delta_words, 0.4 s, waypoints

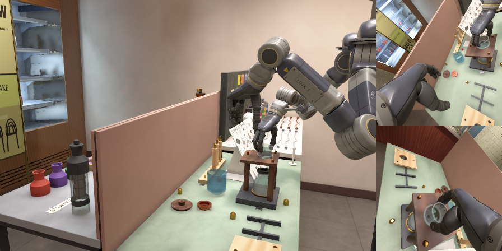R 320 336 1159, -1 100 0, -86 -1 -51, 49, tips 15 14 124, 23 78 126, 6 78 125, -10 43 56, -22 42 52. L 176 177 881, 0 100 0, 48 0 -88, 74, tips 15 -2 124, 23 -91 125, 6 -91 125, -10 -41 66, -21 -39 59. Base. Camera 559, 0 21 98, 100 -1 0

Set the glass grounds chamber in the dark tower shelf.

R down 5 near 1 tipaway 0 close 15t500504500i500498500m500497500r500500500l500500500 L right 0 tipaway 0 close 1t500500500i500500500m500500500r500500500l500500500 B500500500
